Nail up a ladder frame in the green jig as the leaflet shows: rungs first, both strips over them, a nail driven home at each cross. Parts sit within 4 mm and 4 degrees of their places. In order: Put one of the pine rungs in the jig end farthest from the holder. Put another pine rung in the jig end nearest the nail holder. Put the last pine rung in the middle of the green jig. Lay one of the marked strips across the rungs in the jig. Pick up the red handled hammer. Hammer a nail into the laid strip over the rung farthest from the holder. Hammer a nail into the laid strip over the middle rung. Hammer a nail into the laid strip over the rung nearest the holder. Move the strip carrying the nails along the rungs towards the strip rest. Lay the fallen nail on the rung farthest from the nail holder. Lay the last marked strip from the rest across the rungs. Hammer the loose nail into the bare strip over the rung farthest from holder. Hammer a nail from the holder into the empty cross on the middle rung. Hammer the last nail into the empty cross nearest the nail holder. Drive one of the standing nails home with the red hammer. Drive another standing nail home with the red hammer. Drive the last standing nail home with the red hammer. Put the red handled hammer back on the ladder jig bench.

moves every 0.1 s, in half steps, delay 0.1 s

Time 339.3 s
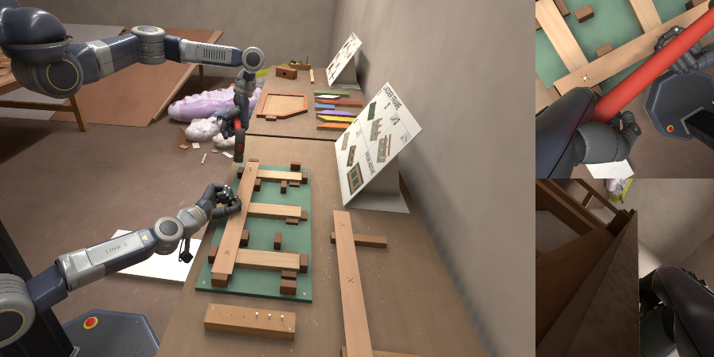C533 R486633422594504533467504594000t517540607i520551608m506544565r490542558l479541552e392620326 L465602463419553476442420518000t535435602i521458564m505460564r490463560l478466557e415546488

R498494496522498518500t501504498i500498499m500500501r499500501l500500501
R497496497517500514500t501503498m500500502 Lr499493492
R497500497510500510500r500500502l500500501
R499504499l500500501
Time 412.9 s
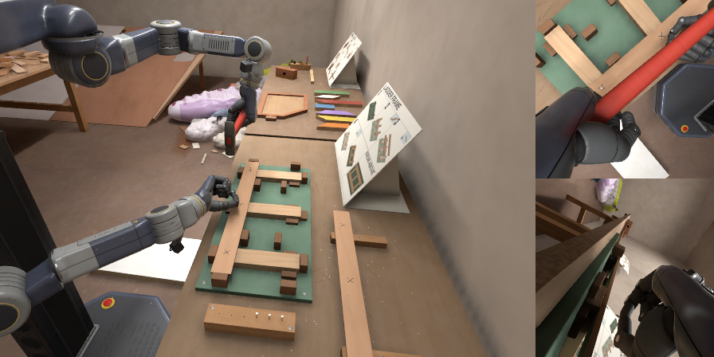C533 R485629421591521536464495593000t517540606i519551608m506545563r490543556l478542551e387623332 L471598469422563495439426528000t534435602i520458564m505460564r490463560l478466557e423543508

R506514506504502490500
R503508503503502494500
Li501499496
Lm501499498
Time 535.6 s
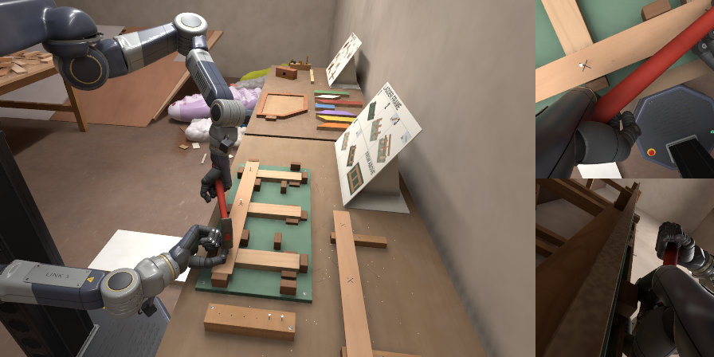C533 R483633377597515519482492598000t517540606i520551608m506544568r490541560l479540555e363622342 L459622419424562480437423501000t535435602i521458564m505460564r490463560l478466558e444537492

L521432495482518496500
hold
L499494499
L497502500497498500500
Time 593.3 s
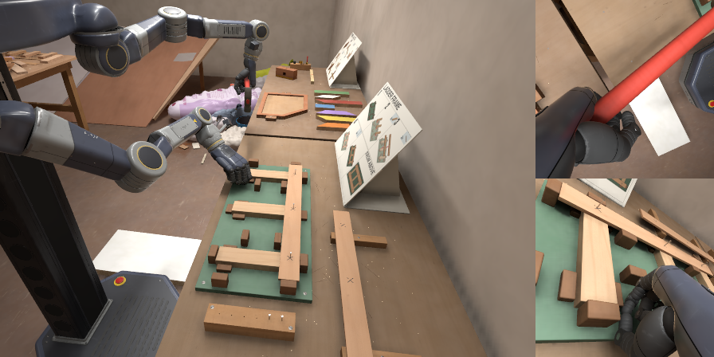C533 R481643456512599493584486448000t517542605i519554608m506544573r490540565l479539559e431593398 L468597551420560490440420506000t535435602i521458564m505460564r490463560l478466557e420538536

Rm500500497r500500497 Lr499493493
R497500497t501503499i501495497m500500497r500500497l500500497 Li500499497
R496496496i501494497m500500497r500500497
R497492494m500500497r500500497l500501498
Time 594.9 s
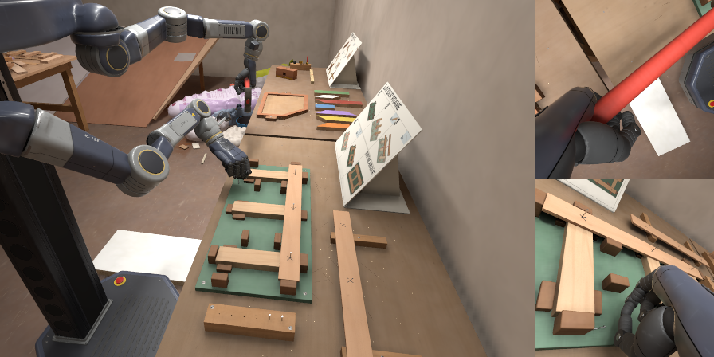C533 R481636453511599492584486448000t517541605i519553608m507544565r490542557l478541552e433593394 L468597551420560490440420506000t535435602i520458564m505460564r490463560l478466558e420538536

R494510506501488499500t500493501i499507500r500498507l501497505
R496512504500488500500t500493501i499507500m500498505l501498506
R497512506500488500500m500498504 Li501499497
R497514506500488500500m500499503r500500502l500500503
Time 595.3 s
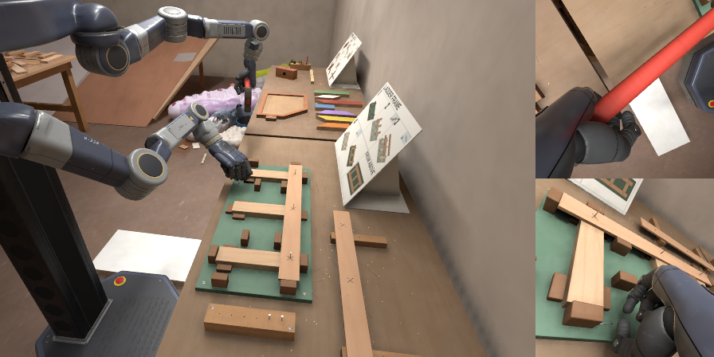C533 R481638454512599493589486456002t517534606i518560608m507542571r490540564l479539558e433595393 L468597551420560490440420506000t535435602i520458564m505460564r490463560l478466557e420538536

R497514503501492499500m500501502r500500502
R497514500r500500501
R499512499 Ll500493490
R497510497t500501500m499501501
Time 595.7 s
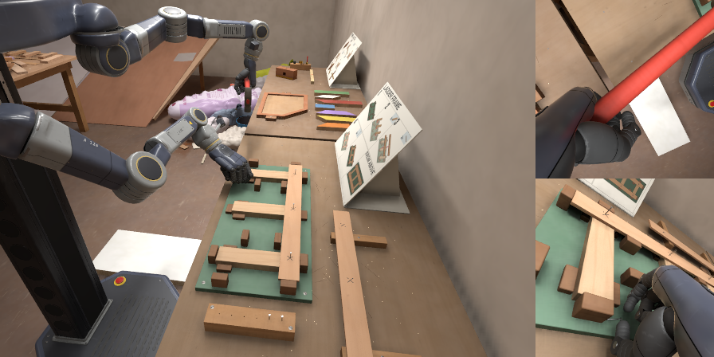C533 R481642455513599494591486460004t517533606i518561608m507543573r490540566l478539560e432596392 L468597551420560490440420506000t535435602i521458564m505460564r490463560l478466557e420538536

R497506497
R497504497 Li500498497
hold
hold
R500506497t500503501i500496500
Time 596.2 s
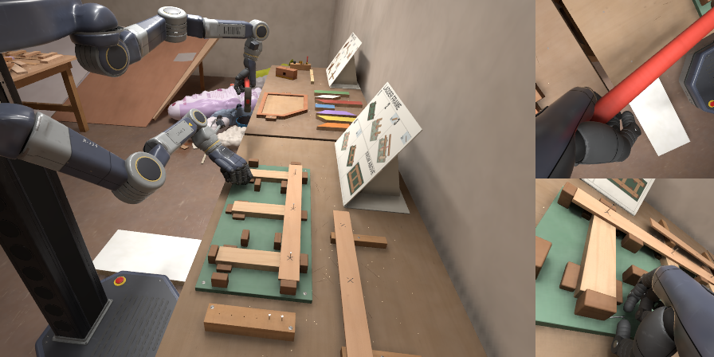C533 R480643455513599495591486460003t517534606i518561608m506543574r490540566l478539560e431596392 L467597551420560490440420506000t535435602i521458564m505460564r490463560l478466557e420538536

R501508496500498503500 Lm500499497
Ri501496500
Ri501495500
Rt500501501i500495500 Lm500499498r500493492
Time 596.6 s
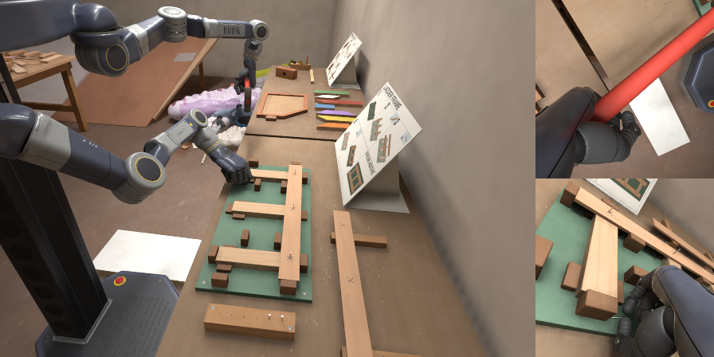C533 R481643456512599495591487461000t517538605i519557608m506543574r490540566l478539560e432596391 L467597551420560490440420506000t535435602i521458564m505460564r490463560l478466557e420538536

Ri500495500
Rt500501501
Rt500502501 Lr499493492
Rt500499500i500499499
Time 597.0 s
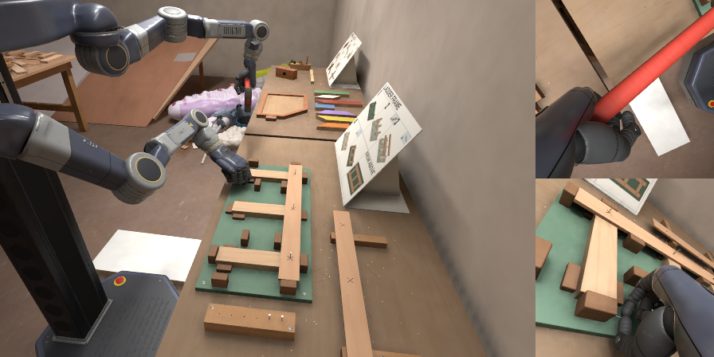C533 R481643455512599495591487461000t517539605i519553608m506543574r490540566l478539560e432596391 L468597551420560490440420506000t535435602i521458564m505460564r491463560l478466557e420538536

Rt501502499i501497498m500500497r500500497l501501498
Li500499497
Rm500500497r500500497l501500497
Rm500500497r500500497l500500497
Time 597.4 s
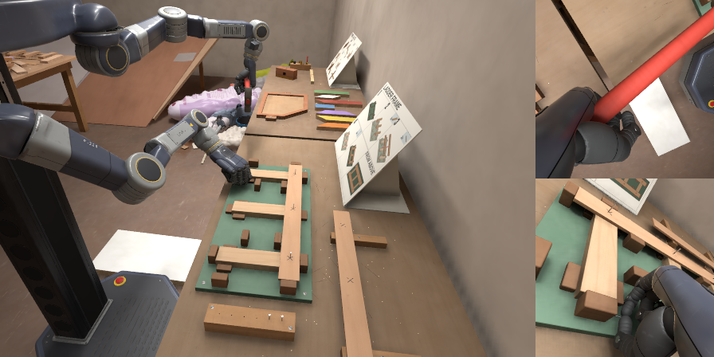C533 R481643455512599495591487461000t517539605i520553607m506543571r490540563l479540558e432597391 L468597551420560490440420506000t535435602i521458564m505460564r490463560l478466557e420538536

hold
Rm500500497r500500497l500500498
R497504494m500500497l500501498
R498504490 Lr499493492
R498504484m500501498r500501498l500501498
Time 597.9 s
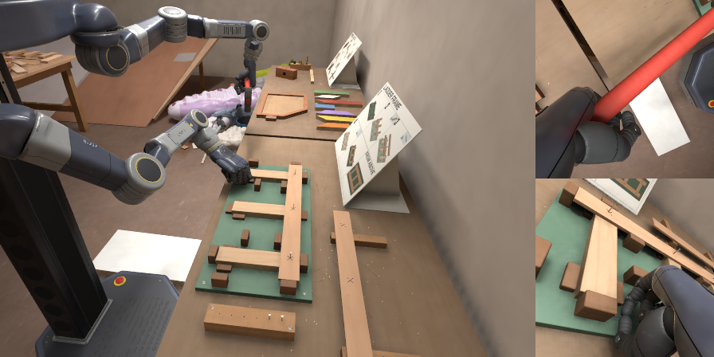C533 R481643455512599495591487461000t518539605i520553607m506544567r490540559l479540554e432597391 L468597551420560490440420506000t535435602i521458564m505460564r490463560l478466557e420538536

R498504479 Ll499494490
R498504476
R498504473m500500499r499502499
R498504473 Lm500499499
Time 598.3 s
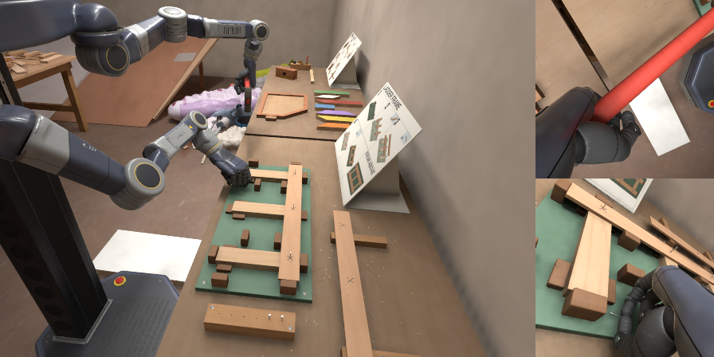C533 R481643452512599495591487461000t518539605i520553607m506544565r490541558l478541552e432598388 L468597551420560490440420506000t535435602i521458564m505460564r490463560l478466557e420538536

R499504472e505504480
R499504475
R499504477 Ll500493490
R498504482 Li500498498
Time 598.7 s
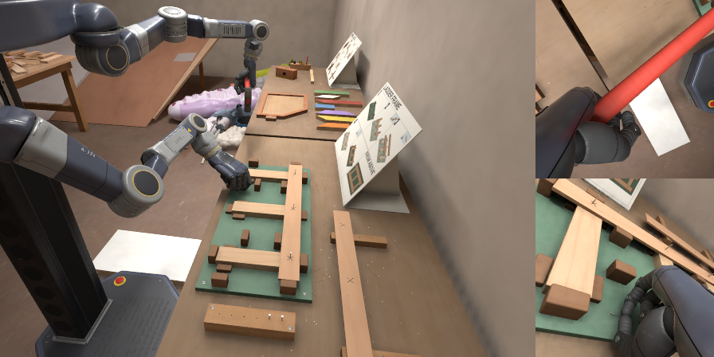C533 R481643447512599495591487461000t518539605i520553607m506544564r490543557l478541552e432600383 L468597551420560490440420506000t535435602i521458564m505460564r490463560l478466557e420538536

R498504487
R497504492
hold
Li500499497
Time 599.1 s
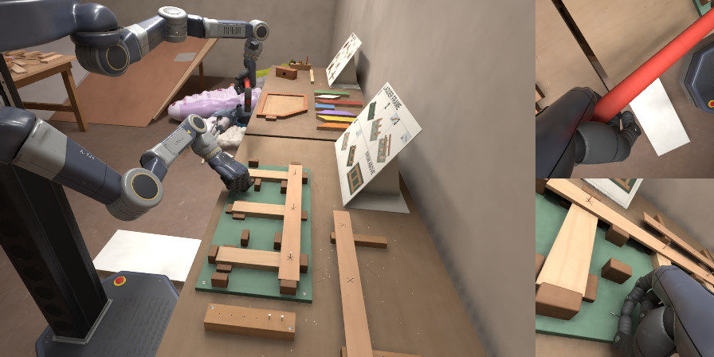C533 R481643446512599495591487461000t518539605i520553607m506544564r490543557l478541552e432600382 L468597551420560490440420506000t535435602i520458564m505460564r490463560l478466557e420538536

R497504494 Lm501499498
hold
Lm500499498
R499498499500500500500
hold
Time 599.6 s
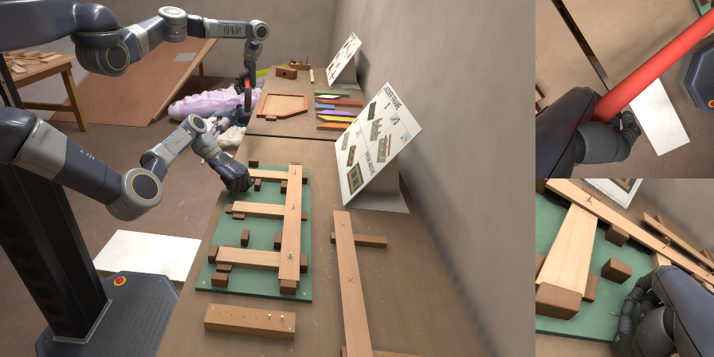C533 R481643446512599495591487461000t518539605i520553607m506544564r490543557l478541552e432600382 L468597551420560490440420506000t535435602i520458564m506460564r490463560l478466557e420538536

hold
hold
R497500497t500501500
Ri500499500
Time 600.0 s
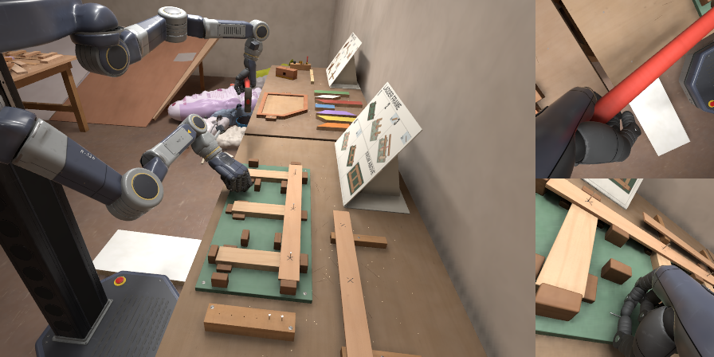C533 R482643446512599495591487461000t518539605i520553608m506544564r490543557l478541552e432600382 L468597551420560490440420506000t535435602i520458564m506460564r490463560l478466557e420538536

Rt500499500i500501500 Lr498493492
Rt500498500i500502500
Rt500496500i500504500 Lr499493492
Rt500495501i500505500
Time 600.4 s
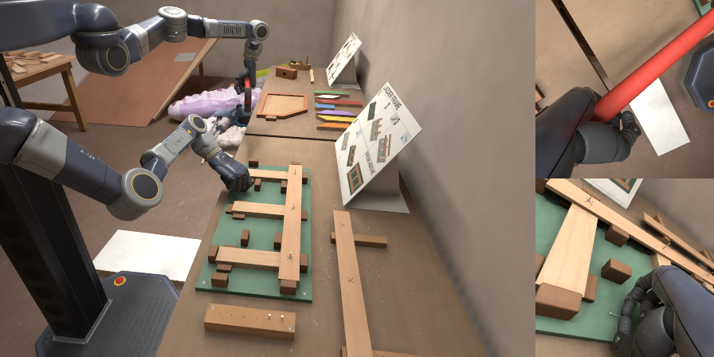C533 R481643446512599495591487461000t518539605i520553607m506544564r490543557l478541552e432600382 L468597551420560490440420506000t535435602i520458564m506460564r490463560l478466557e420538536

Rt500495502
hold
Rt500496501
Rt500496501 Lm500499497
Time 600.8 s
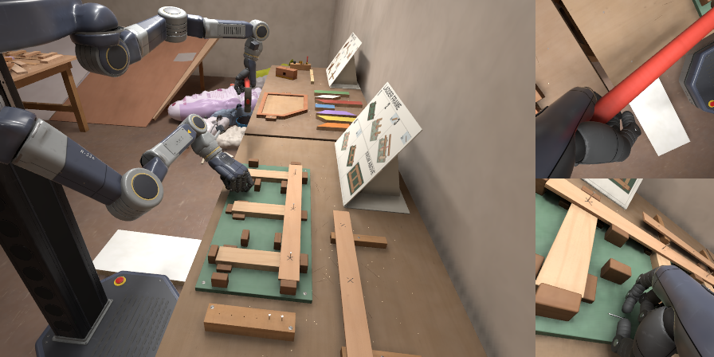C533 R482643445512599495591487461002t518535605i520558607m506544564r490543557l478541552e432600382 L468597551420560490440420506000t535435602i520458564m506460564r490463560l478466557e420538536

Rt500496501
R497500497
R496498496
R496492496 Li501499497m499499498
R497484497499500499500
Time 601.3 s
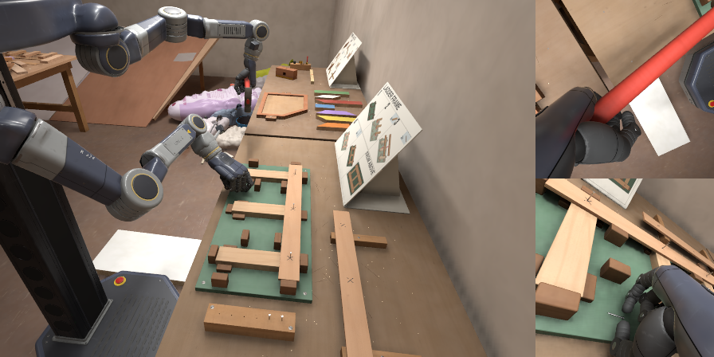C533 R481643445512599495591487461004t518532605i520558607m506544564r490543557l478541552e432600381 L468597551420560490440420506000t535435602i520458564m506460564r490463560l478466557e420538536

R500478500499490499500t500501500i499502500m500499503r500500502l500500502
R500478506500478500500t500503500m500500506r500500503l501498503 Lm500499498
R499486507500474500500m500500506r500498506l501497503
R499492507500474500500t500501501m500500506l501498503 Li500499497
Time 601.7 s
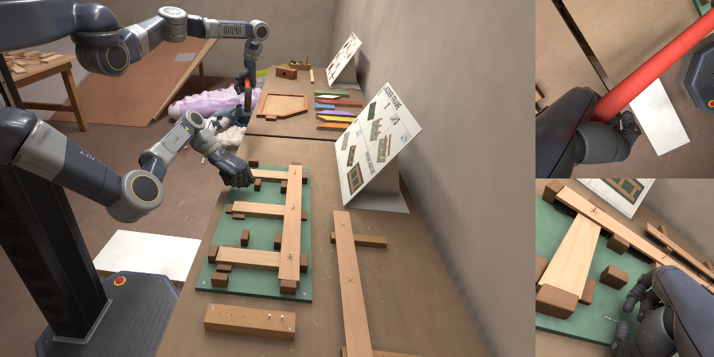C533 R482639446513599496595487471004t518533606i519560607m506544569r490542560l479539555e433600380 L468597551420560490440420506000t535435602i521458564m505460564r490463560l478466557e420538536

R499496507501474499500m500500502r500500503l500500502
R500496506500474497500m500500502r500500502l500500502
R500496503499484499500m500500502r500500502
R499498501500494500500l501500501
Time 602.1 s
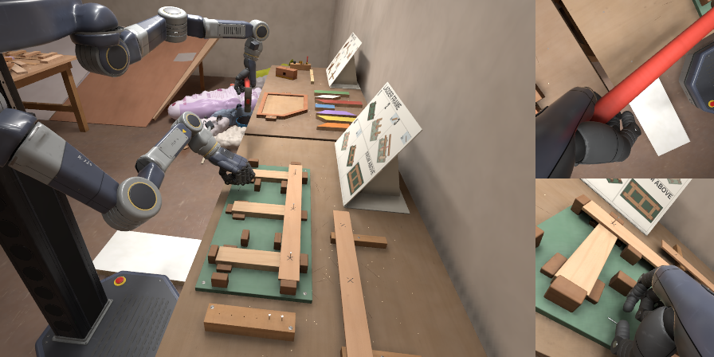C533 R482638448514599498598486489004t518533607i519560608m506544573r490541564l478538558e433601375 L468597551420560490440420506000t535435602i521458564m505460564r490463560l478466557e420538536

Rl501501501 Lm501499498r500493492
Rr500499501l500501501
Li500498497
R497502497500504500500
R499506499500508500500 Lr499493492
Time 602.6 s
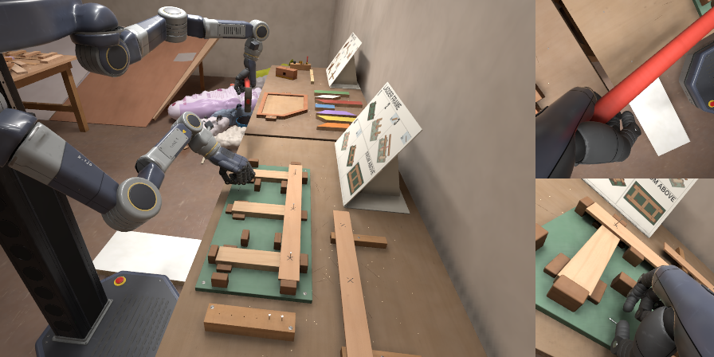C533 R482638448514599498599486490004t518533607i519560608m506543574r490540566l478539559e433601374 L468597551420560490440420506000t535435602i521458564m506460564r491463560l478466557e420538536

R499508499503510500500 Li500499497m500499499
R500508500503508500500
R499510499500508500500 Lm499499499
R499510499500506500500
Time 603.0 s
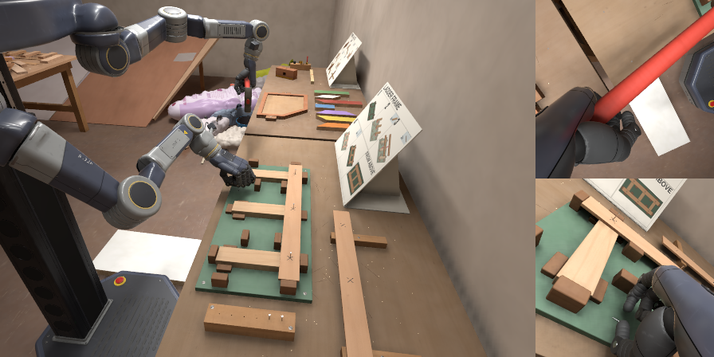C533 R482640448513599498598486484004t518533607i519560608m506543574r490540566l478539559e433601376 L468597551420560490440420506000t535435602i521458564m506460564r490463560l478466557e420538536

R499512499
R499510499 Lm500499498r499493492
R497506497
R497504497i499500500
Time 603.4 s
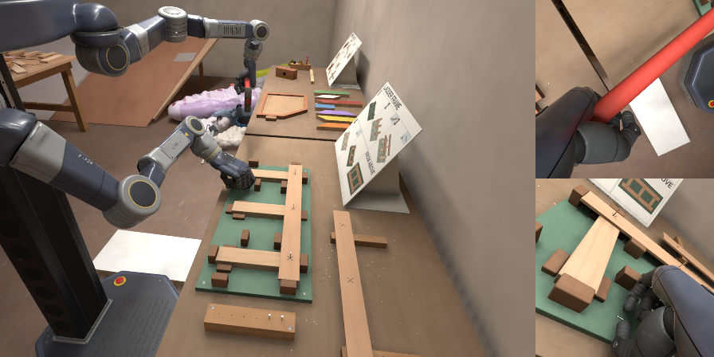C533 R482642449513599498597486482003t517534606i519560608m506543574r490540566l478539559e432602377 L468597551420560490440420506000t535435602i521458564m505460564r490463560l478466557e420538536

hold
Rt500499501
Rt500501501i500498500
R498504496t500504501i500495500
R500508497
Ri500495500
